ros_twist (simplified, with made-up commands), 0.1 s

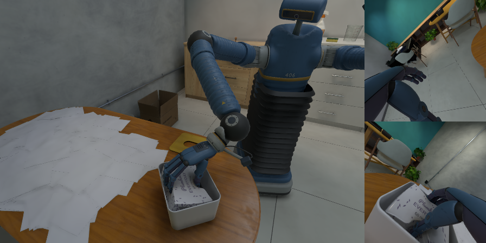R 972 -579 68, 21 -28 -94, 39 -86 34, 76, tips 16 -1 144, 23 89 143, 6 90 142, -10 95 138. L 882 -70 373, 0 0 -100, -100 0 0, 116, tips 15 27 139, 23 -111 142, 6 -111 142, -10 -112 137. Camera 1361 -536 537, -85 -11 -52, -11 99 -2

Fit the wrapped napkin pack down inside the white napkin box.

right_twist: {linear: {x: 0.000, y: 0.000, z: 0.000}, angular: {x: 0.00, y: 0.00, z: 0.00}}
right_gripper: {position: 0.061}
right_thumb: {thumb_x: 0.000, thumb_y: 0.000, thumb_z: 0.000}
right_index: {index_x: 0.000, index_y: 0.000, index_z: 0.000}
right_middle: {middle_x: 0.000, middle_y: 0.000, middle_z: 0.000}
right_ring: {ring_x: 0.000, ring_y: 0.000, ring_z: 0.000}
left_twist: {linear: {x: 0.000, y: 0.000, z: 0.000}, angular: {x: 0.00, y: 0.00, z: 0.00}}
left_gripper: {position: 0.116}
left_thumb: {thumb_x: 0.000, thumb_y: 0.000, thumb_z: 0.000}
left_index: {index_x: 0.000, index_y: 0.000, index_z: 0.000}
left_middle: {middle_x: 0.000, middle_y: 0.000, middle_z: 0.000}
left_ring: {ring_x: 0.000, ring_y: 0.000, ring_z: 0.000}
